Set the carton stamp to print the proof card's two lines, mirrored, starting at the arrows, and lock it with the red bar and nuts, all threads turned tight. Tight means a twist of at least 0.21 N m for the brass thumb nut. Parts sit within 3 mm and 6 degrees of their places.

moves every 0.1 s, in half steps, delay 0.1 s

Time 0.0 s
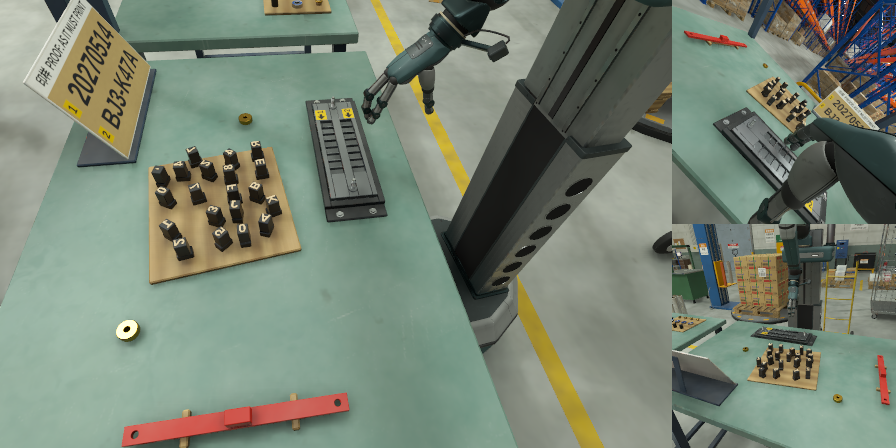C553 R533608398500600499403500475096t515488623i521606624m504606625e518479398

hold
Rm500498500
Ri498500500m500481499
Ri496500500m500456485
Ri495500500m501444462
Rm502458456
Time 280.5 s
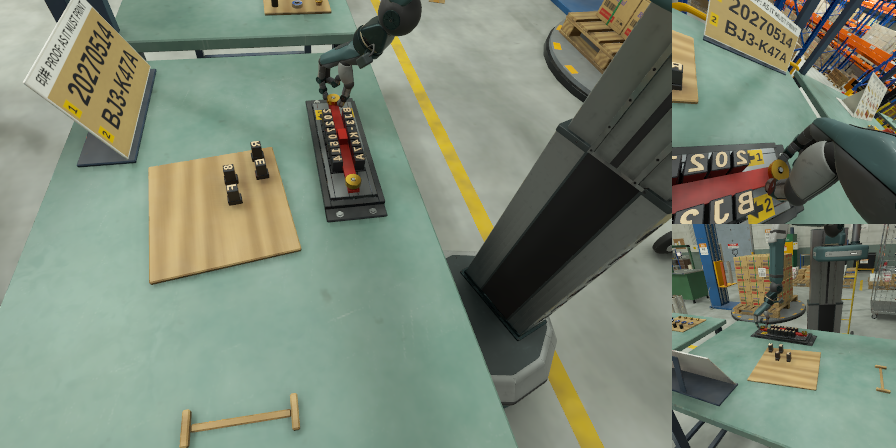C553 R502627434495600492420501559014t515526624i515567625m506544574e545488416

Rm500500497
Rm500500497
Rm500500497
Rt501508498m500500497
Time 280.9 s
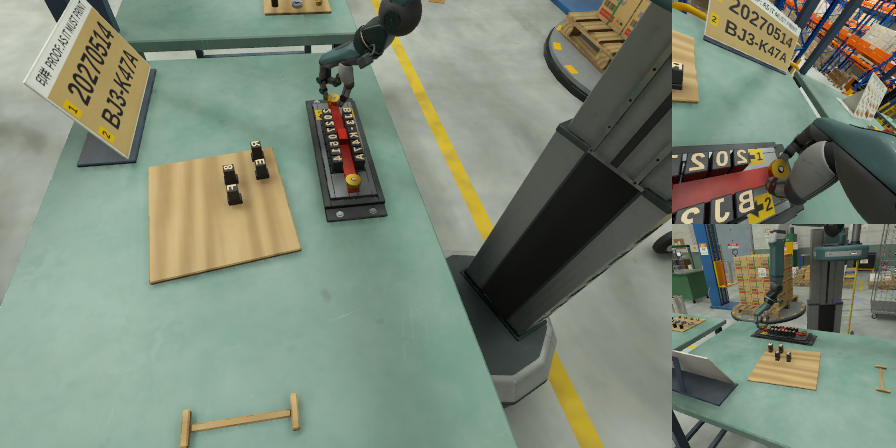C553 R502627434495600492420501559013t515528624i515567625m506544569e545488416

hold
Rm500500497
hold
Rm500500497
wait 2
Rm500501499
hold
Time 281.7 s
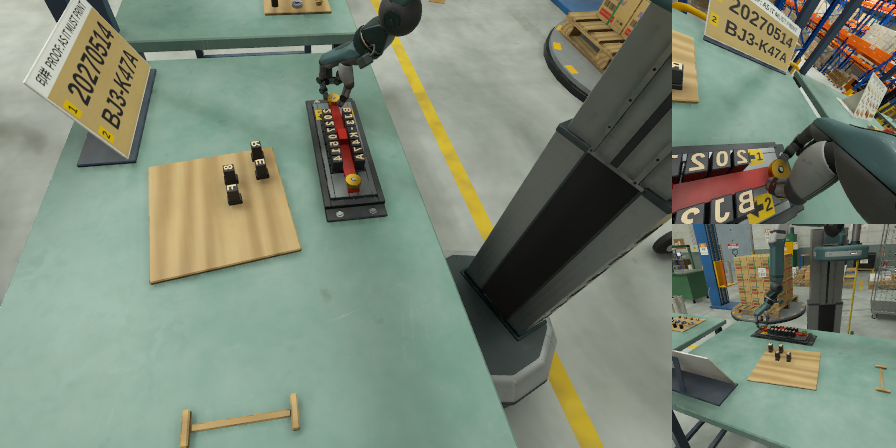C553 R502627434495600492420501559013t515528624i515567625m507545563e545488416

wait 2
Ri501492498m500500501
Rt500498500i500502500m500500502
Rt499495500i501505500m500500503
Rt494496500i505504500
Rt488500500i512500500m500500502
Rt484506500i515494500m500500502
Rt486508500i513492500
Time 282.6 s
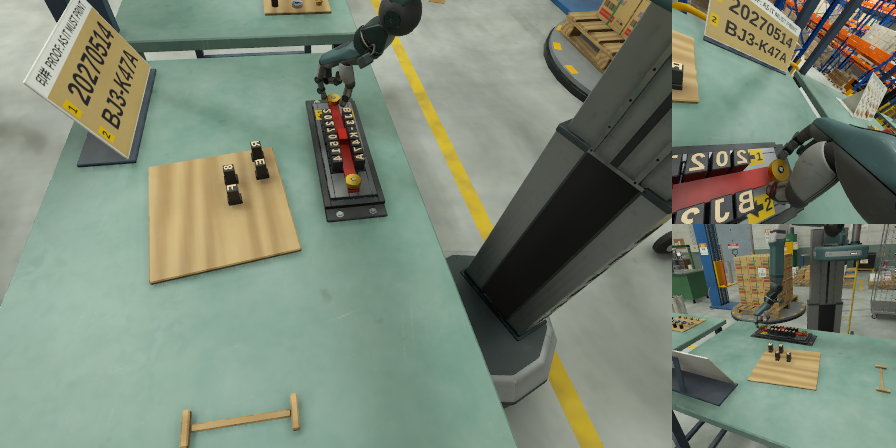C553 R502627434495600492420501559019t510524624i521571625m506545566e545488416

Rt495509500i505491500m500500502
Rt504511499i498490498
Rt509513499i493488497
Rt511508500
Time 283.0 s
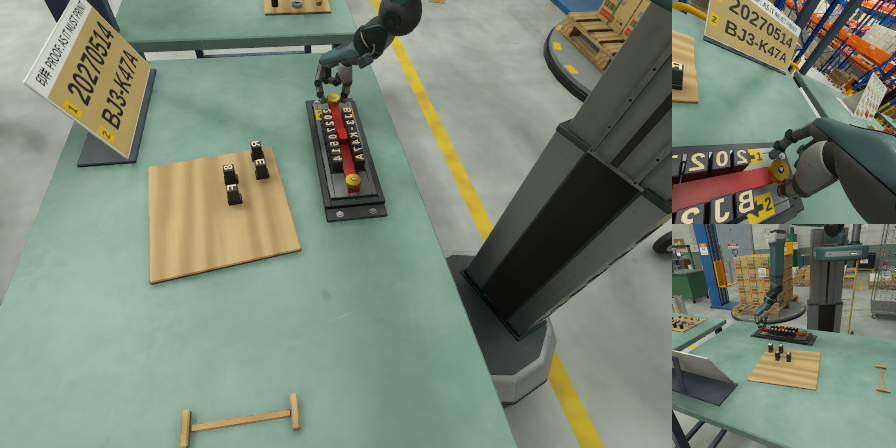C553 R502627434495600492420501559005t499533624i532561625m506545568e545488416

Ri494493498m500500501
Rt510507499
Rt511507498i493494497
Rt514507498i493494497
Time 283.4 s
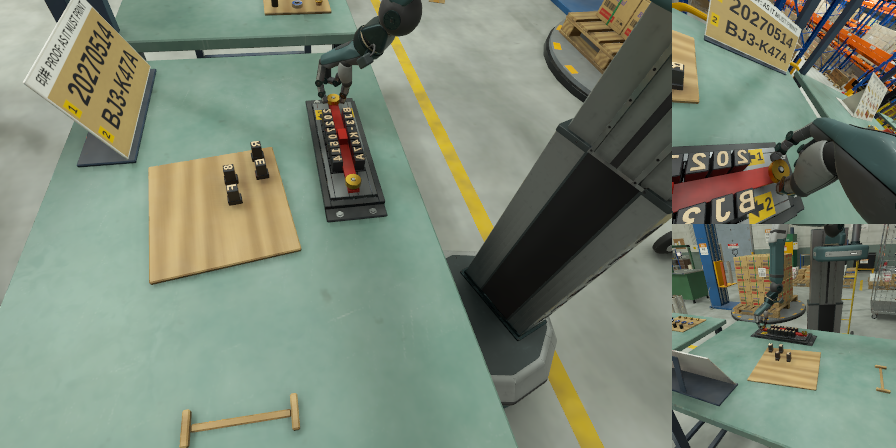C553 R502627434495600492419501559005t501533624i528561625m506545569e545488416

Rt515507498i492494497
Rt516508497i493492497
Rt515510497i493491497
Rt515511497
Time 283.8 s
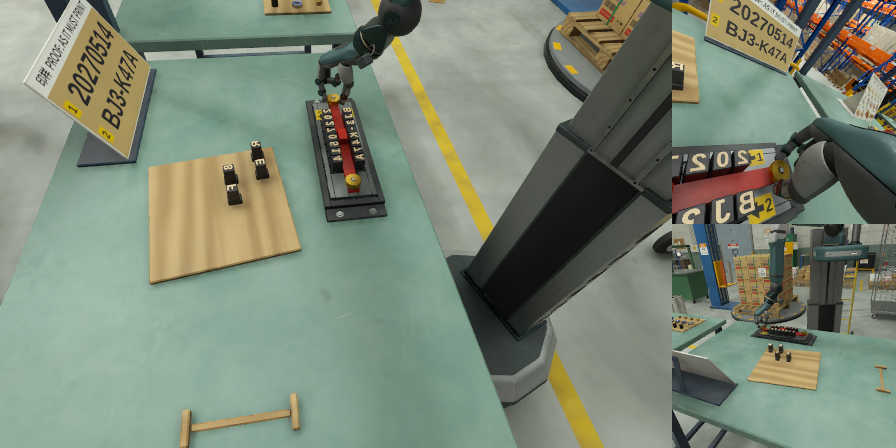C553 R502627434495600492419501559011t505529623i520565625m506545569e545488416

Rt512499501i495502500
Rt512496501i497505500
Rt508496500i498505500
Rt499496500i502503500
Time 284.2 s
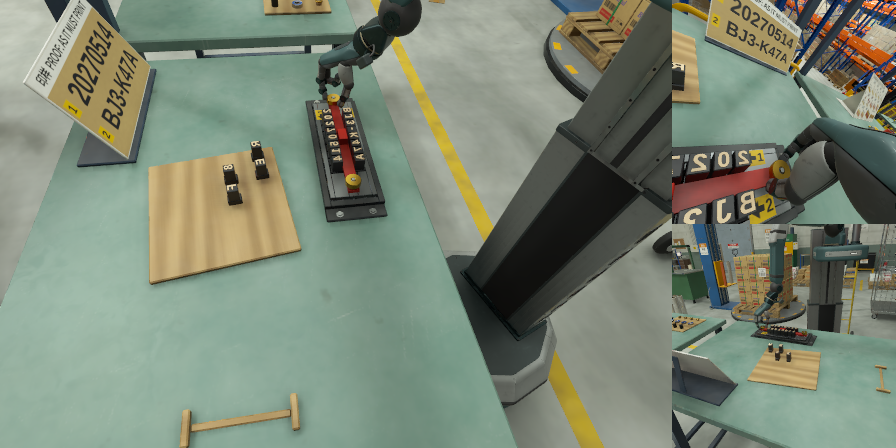C553 R502627434495600492419501559016t516526624i515569625m507545569e545488416

Rt491499500i509501500
Rt484504500i515496500
Rt483508500i516492500
Rt490509499i510491499
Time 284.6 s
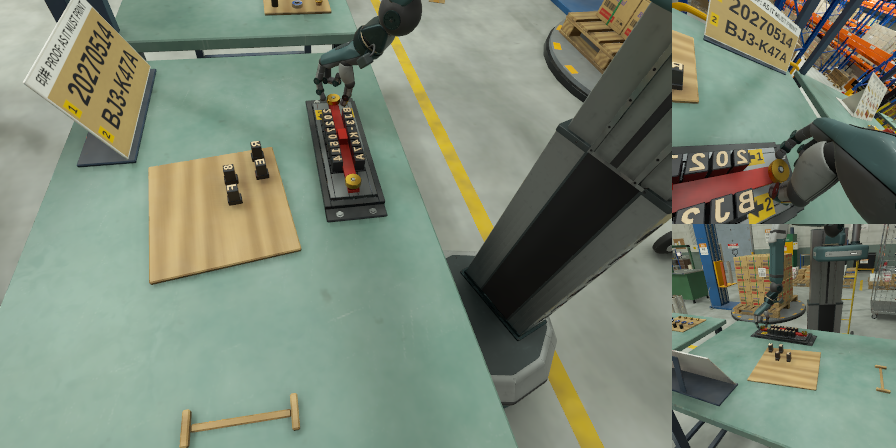C553 R502627434495600492420501559017t505525624i526569626m506545569e545488416

Rt500511499i501490498
Rt507512499i494489497
Rt509512499i493489497
Rt510508500i494493499
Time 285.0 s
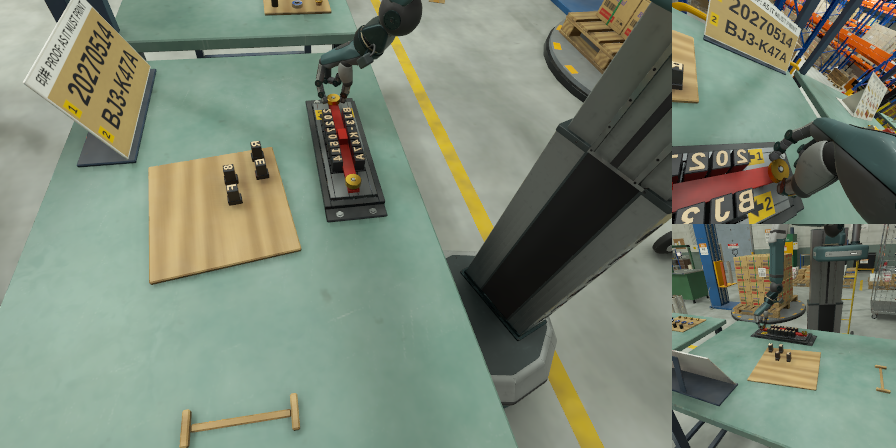C553 R502627434495600492420501559003t500534624i530560624m506545569e545488416

Rt511507499i495493498
Rt511507498i494494497
Rt512507498i493494497
Rt514507498i492494497
Rt515508497i492493497
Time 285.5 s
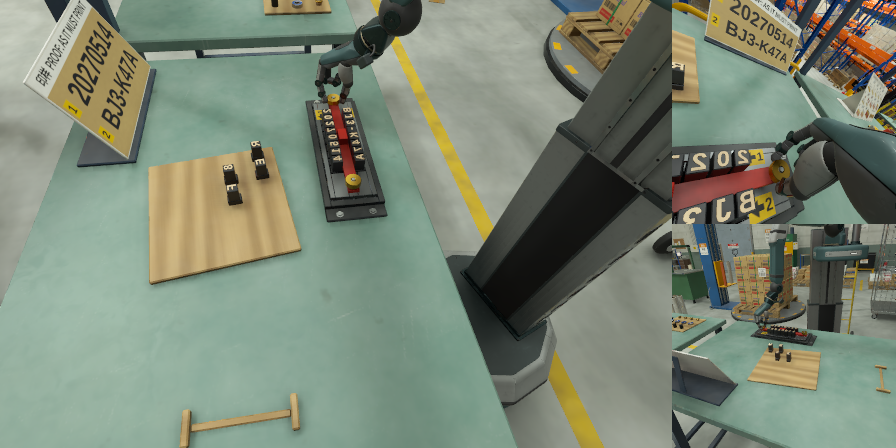C553 R502627434495600492419501559006t502532624i527562625m506545569e545488416

Rt516509497i493492497
Ri495491497
Rt514512497
Rt511508499i498493498
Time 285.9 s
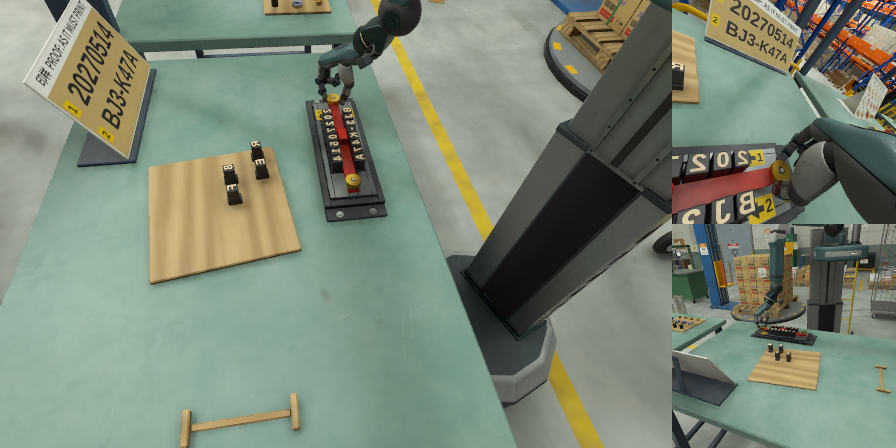C553 R502627434495600492419501559012t506528623i518565625m506545569e545488416

Rt507501500i498501500
Rt505495500i497506500
hold
Rt501497500
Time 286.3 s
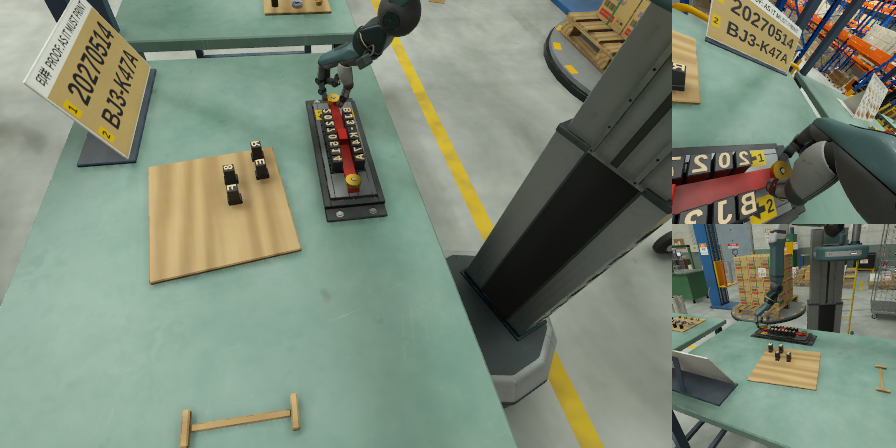C553 R502627434495600492419501559015t515526624i515568625m506545569e545488416

Ri500502500
Rt498499500i501501500
Rt501500500i500499500
Rt499500500i500499500m500500502
Rt499499500
hold
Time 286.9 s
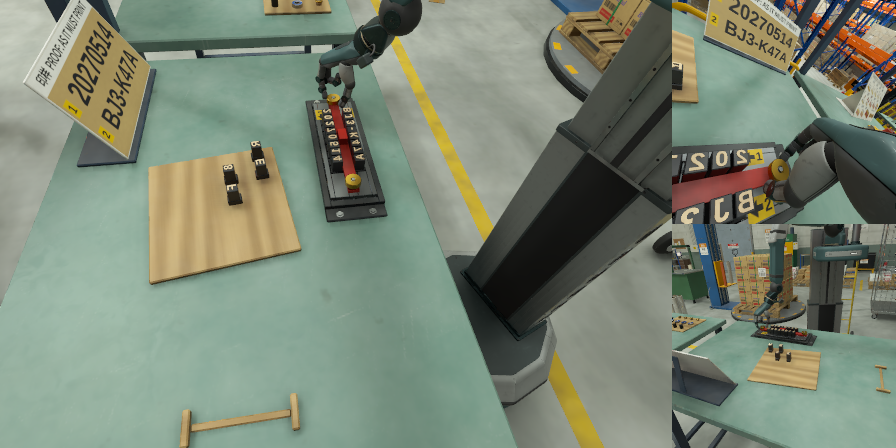C553 R502627434495600492420501559020t516523624i515572625m507545569e545488416

Rt499495500i500504500m500500502
R500498500
hold
R500498500m500499501
Rm500499502
R500498500
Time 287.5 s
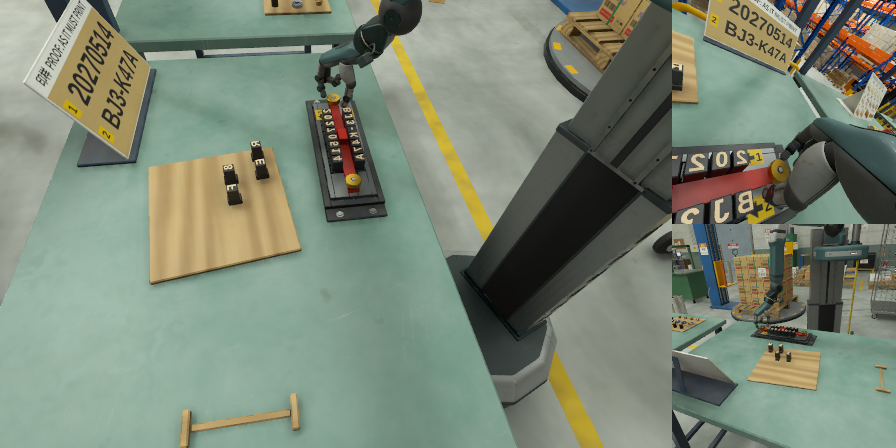C553 R502627434495600492420501559026t515518624i515575625m507544573e545488416

R500488500
R500468500
R506446492503494495500t500489500i500511500
R514426479508478485500t500477500i500523500
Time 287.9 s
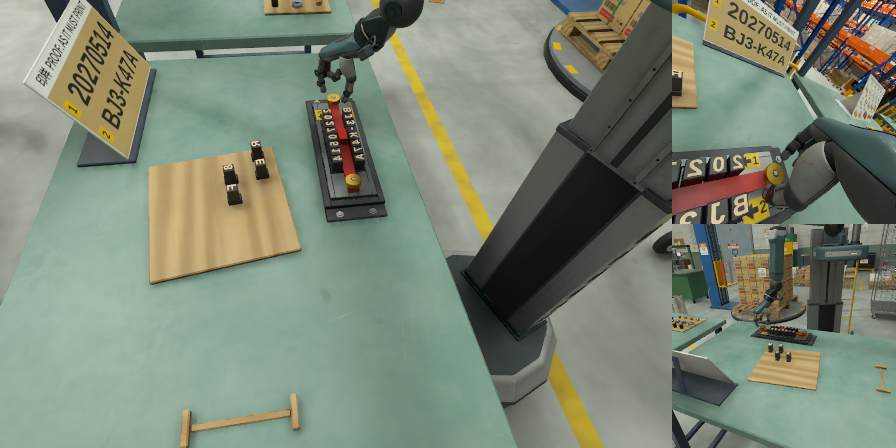C553 R502622434495600492419501559027t515518624i515576625m507544574e545485416

R522420463510460473500t501475500i501525499
R529428448514446466500t501481499i501517499
R533442445514442466500t501489498i501510498
R529454453511446469500t500495499
